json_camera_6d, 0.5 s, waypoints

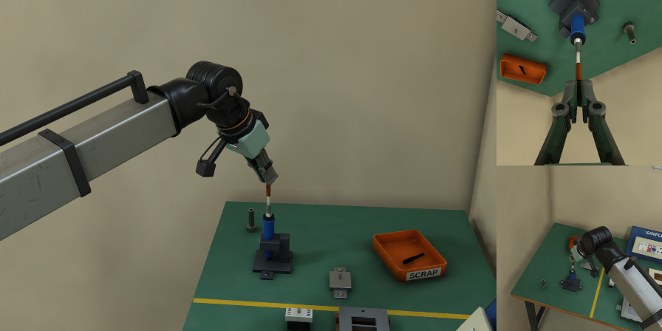R 35 17 1047, 39 63 67, -67 -29 68, 4. Camera 1459, -3 -91 -42
{"arm": {"position": [0.035, 0.017, 1.047], "rotation": [-0.627, 0.714, -0.311, -0.673, -0.295, 0.679], "gripper": 0.004}}

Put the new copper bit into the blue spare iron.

{"arm": {"position": [0.035, 0.030, 1.054], "rotation": [-0.627, 0.715, -0.310, -0.673, -0.295, 0.678], "gripper": 0.000}}
